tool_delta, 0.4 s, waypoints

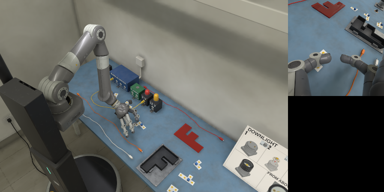R -55 1238 982, 72 62 -32, -26 -20 -95, 20, tips 0 -23 158, 30 125 157, 0 20 160, -30 124 157. Base. Camera 1324, 0 71 71, 100 1 0

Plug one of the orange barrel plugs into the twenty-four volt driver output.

R488607552463487541501t500500500i500501500m500501500r500500500
